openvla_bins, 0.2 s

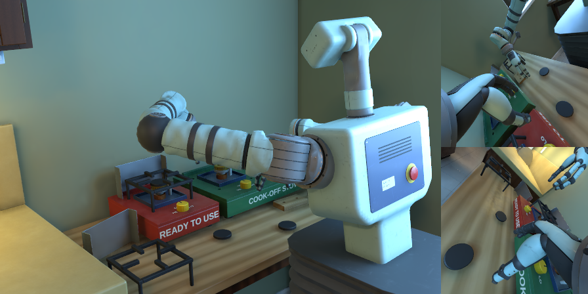R 172 127 1656, 1 96 28, -98 7 -18, 81, tips 13 -9 104, 20 88 105, 5 89 106. L -42 34 1558, 7 95 30, -84 22 -50, 50, tips 13 -8 104, 20 -71 105, 6 -71 106. Base. Camera 724, -4 -96 -28

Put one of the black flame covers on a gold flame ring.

146 152 111 127 105 121 254 128 128 128 128 128 128 128 128 128 128 128 128 128 128 128 158 128 128 128 128 128 128 128 128 128 128 128 128
